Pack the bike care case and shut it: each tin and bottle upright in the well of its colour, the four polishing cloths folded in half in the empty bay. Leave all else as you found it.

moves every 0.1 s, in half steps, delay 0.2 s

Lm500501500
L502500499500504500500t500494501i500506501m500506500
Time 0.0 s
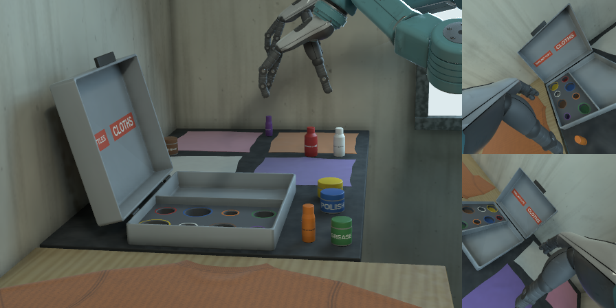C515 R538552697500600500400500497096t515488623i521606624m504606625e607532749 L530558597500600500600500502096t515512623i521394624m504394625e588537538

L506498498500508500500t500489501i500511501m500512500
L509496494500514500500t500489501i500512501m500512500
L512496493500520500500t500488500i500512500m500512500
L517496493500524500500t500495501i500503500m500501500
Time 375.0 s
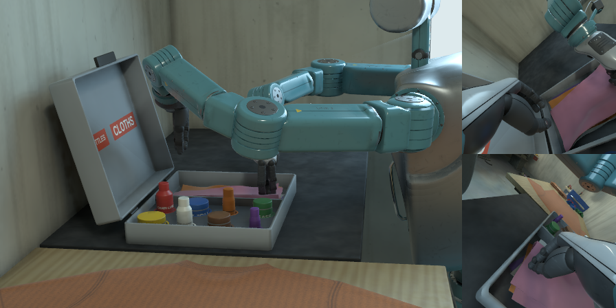C515 R519627654500600500483500401000t514548623i524544623m503549626e563575735 L470598652500600500497500400024t515473624i521434626m504433625e511572579

R500500511
R501500508
R500500506
hold
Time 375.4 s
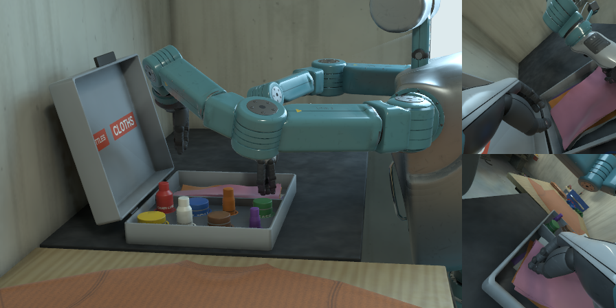C515 R519626657500600500483500401000t514548623i524544623m503549626e564575737 L470598652500600500497500400024t515473624i521434626m504433625e511572579

hold
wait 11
R501496502
R501488502
R500478500
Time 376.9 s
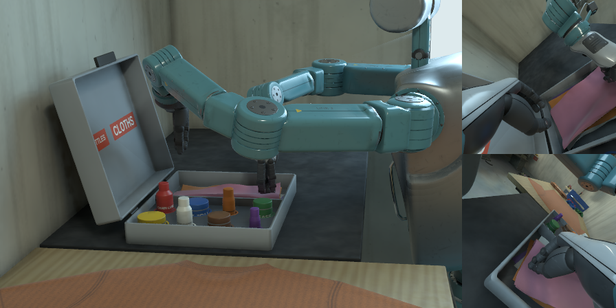C515 R519626658500600500483501401000t514548623i524544623m503549626e564575737 L470598652500600500497500400024t515473624i521434626m504433625e511572579

R500472500
R500462500e503476501
R501454502e503472501
R504452509t501495502i497506502m501502499e508472510
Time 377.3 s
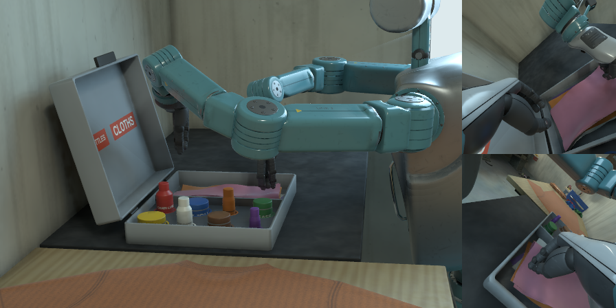C515 R519621658500600500483500401000t514548623i524544623m503549626e564572737 L470598652500600500497500400024t515473624i521434626m504433625e511572579

R506454519498502501500i497507502m500502499e511474517
R507456529498506501500t500495501
R510462537500508500500t501497500i499501500m500499499
R511468539500508500500t501498500
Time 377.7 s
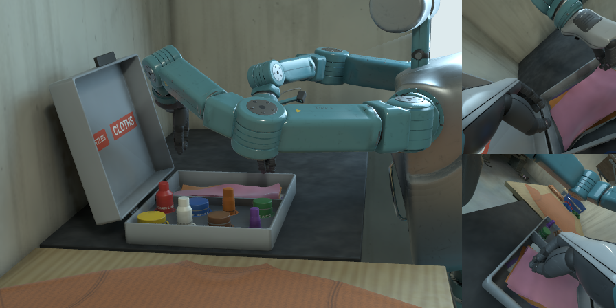C515 R520611661500600500482500402000t513547623i522549625m504552626e567566741 L470597652500600500497500400024t515473624i521434626m504433625e511572578

R511470539500508500500t502499500i501499500
R510470537500508500500t501499500m500498499
R509474533502508499500
R509482527t501498500
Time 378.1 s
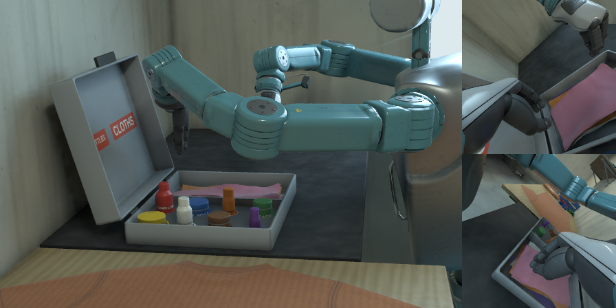C515 R522604669499600500475499403000t513547622i522549625m503552626e571563748 L470598652500600500497500400024t515473624i521434626m504433625e511572578

R506486519500504500500i500501500
R502492510m500499500
Rt500498500
R500500500i501502501
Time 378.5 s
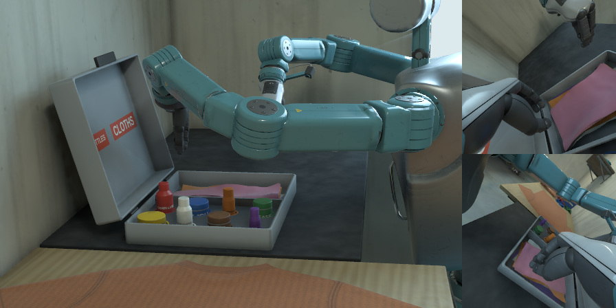C515 R523600674499600500472500404000t512546622i523548625m503551626e574561752 L470598652500600500497500400024t515473624i521434626m504433625e511572578

hold
hold
R500494500 L502494499
R500486500e499504496 L502486499e502498506
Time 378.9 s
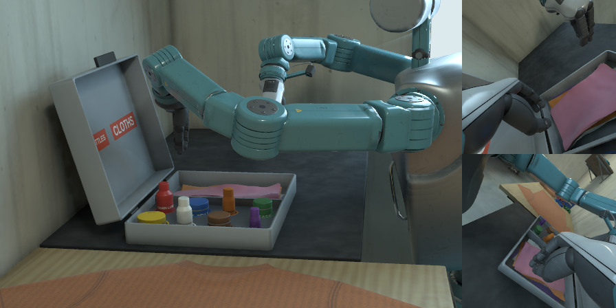C515 R523600674499600500472500404000t513545622i524551626m503551626e574561752 L470598652500600500497500400024t515473624i521434626m504433625e511572578

R502476499i500499500e500504494 L502476499e504494509
R501470497e503498490 L502468499501500502500e507484512
R502464499e506488487 L500462500e508474514
R502454499i499500500e507480486 L500454500e509466518
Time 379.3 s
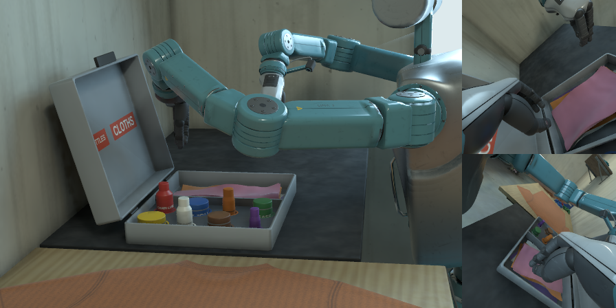C515 R524595674499600500472500404000t513545622i524550626m503551626e574561750 L470593652499600500497500400024t515473624i521434626m504433625e512570580

R502450499i499500500e506478483 L502450499e510464520
R500446500e508472482 L502446499e512458519
R500450500501500502500e509468484 L500448500e511454517
R500458500e509468486 L500458500e512458514
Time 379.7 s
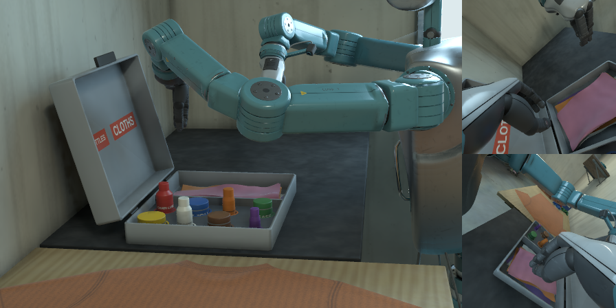C515 R524584674499600500472500404000t513545622i523550626m503551626e576556747 L471581652499600500497500400024t515473624i521434626m504433625e514562584

R500460500e509468484 L500460500e512458514
R499456498e509466484 L500458500e512454514
R500456500e509464484 L500456500e512454514
R498456501e509464486 L501456502e513454516
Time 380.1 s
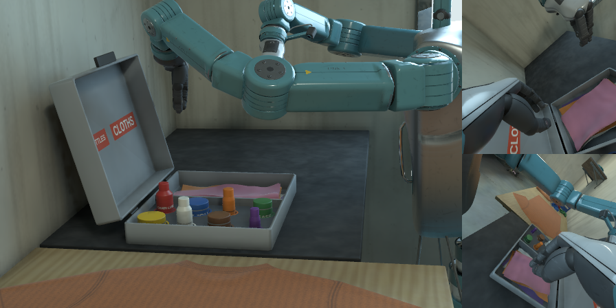C515 R524575674499600500472500404000t513545622i523550626m503551626e578549744 L471572652499600500497500400024t515473624i521434626m504433625e517552587

R500456500e509462484 L498456501e513452516
R500454500e509462484 L500454500e513450516
R500454500e509462484 L500454500e512448514
R500456500e507460486 L500454500e513448516
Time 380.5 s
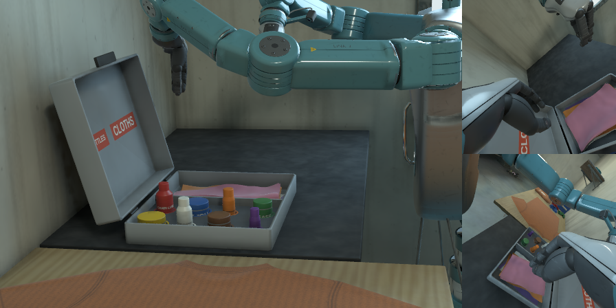C515 R524565674499600500472500404000t513545622i523550626m503551626e580541740 L471562652499600500497500400024t515473624i521434626m504433625e520542591

R500456500e507460486 L498456501e513448516
R500458500e507462486 L500460500e512450514
R498456501e507462484 L500456500e513448516
R498454501e507460484 L500454500e514446518
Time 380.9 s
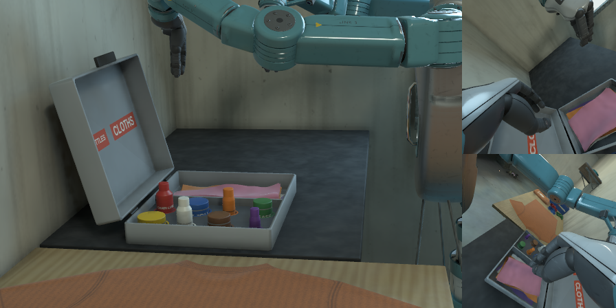C515 R524555674499600500472500404000t513545622i523550626m503551626e581532737 L471552652499600500497500400024t515473624i521434626m504433625e522531594

R500456500e507460484 L500456500e514446518
R500458500e506462487 L498458501e514444518
R500456500m500499499e505460485 L498458501e513442521
R500454500499500498500e505460485 L498454501500500500500e513438523
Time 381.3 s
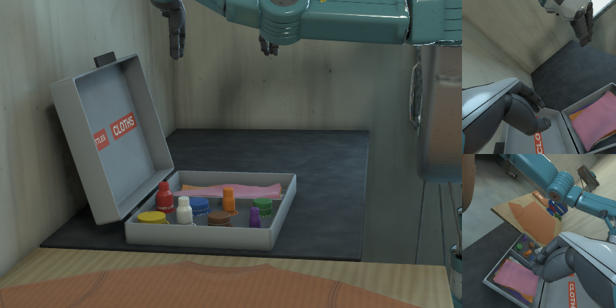C515 R524545674499600500472500404000t513545622i523550626m503551626e583524734 L471543652499600500497500400024t515473624i521434626m504433625e525519598

R500456500e505462485 L500456500e513440523
R498460501e506464487 L500458500e514440520
R498458501e505462485 L500458500e516434524
R500458500e503464486 L498458501e517428527
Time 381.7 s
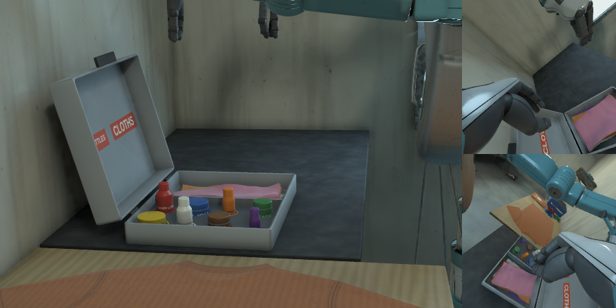C515 R524536674500600500472500404000t513544622i523550626m503550625e584516731 L470534652500600500497500400024t515473624i521434626m504433625e528506602

R500466500i500499499e504470488 L500466500e517436526
R498474501e503476490 L502474499e512454514
R498482501e503486490 L502480499e507472506
Re501498491 Le503488503
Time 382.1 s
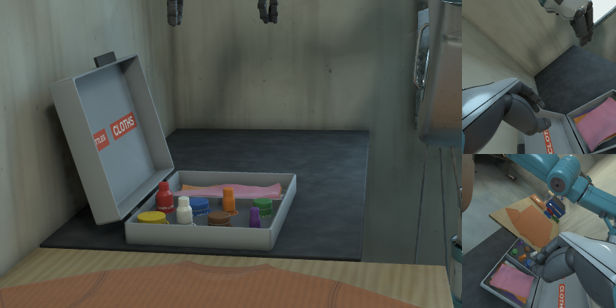C515 R523529674499600500472500404000t513544622i523550625m503550625e585509728 L471526652500600500497500400024t515473624i521434626m504433625e531493607

Re500504494 L500496500e503496501
Rt500500501e501502497 Le501500502
Re501498497 Le501500502
hold
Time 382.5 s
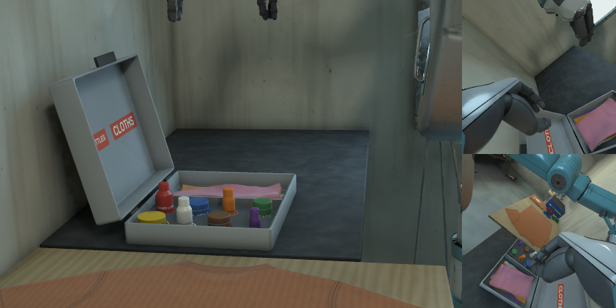C515 R523528674500600500472500404000t513545622i523550625m503550625e585509727 L470525652499600500497500400024t515473624i521434626m504433625e532491607

R500498500
R500500504500502500500t499495501i500502501m500503501 L497500499500498500500t500505500i500494500m500495500
R502502510498504501500t499478503i501517504m499519503 L497502497503492501500t500511500i500489500m500489500
R504504516496506501500t499460502i501535502m498537502 L496502495505486502500t500516500i500484500m500485500
